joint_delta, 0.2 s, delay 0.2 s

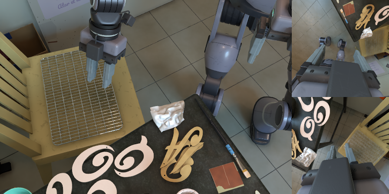R joints 4 86 -7 117 70 -72 42, 417 -450 848, 39 -9 -91, -20 -98 1, 32. L joints 112 -7 -85 69 -70 100 -102, 396 -77 1022, 0 0 -100, 0 -100 0, 94. Torso joints 282. Camera 805 -222 1515, -48 -14 -87, -25 97 -1

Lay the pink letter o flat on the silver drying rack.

R749245354349282421448500 L497501498504498497502500 T503
